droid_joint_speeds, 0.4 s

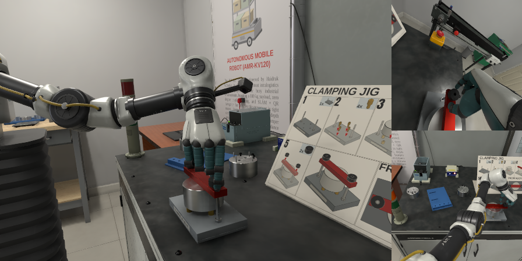R joints 57 36 40 -18 -96 82, 467 -671 93, 1 -1 -100, -41 -91 0, 24, tips 15 20 124, 15 73 126, 6 43 73, -10 40 64, -21 39 58. Torso joints 362. Base. Camera 221 -1089 282, 44 88 -19, 89 -46 -6

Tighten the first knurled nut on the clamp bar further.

[-0.67, 0.29, 0.97, 0.69, 0.17, -0.81, 0.75, 0.000, 0.000, 0.000, 0.000, 0.000, 0.000, 0.000, 0.000, 0.000, 0.000, 0.000, 0.000, 0.000, 0.000, 0.000, 0.000, 0.000, 0.000, 0.000]
